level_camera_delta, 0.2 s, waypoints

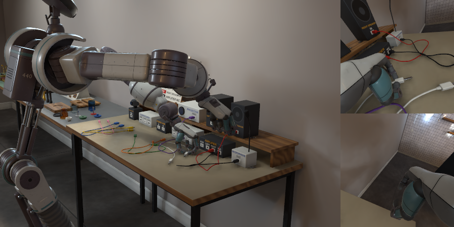R 227 534 1672, 21 97 15, 58 0 -81, 20, tips 24 30 133, 25 86 135, 9 54 93. L 90 771 2066, -5 96 -27, -99 0 17, 0, tips 24 -42 133, 27 -70 136, 9 -54 80. Base. Camera 1571, 0 26 97, 100 0 0

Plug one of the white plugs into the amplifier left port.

R500500500500500500499t500500500i500500500m500500499 L500484502500499500500t504473484i506526481m500499499 B500500500
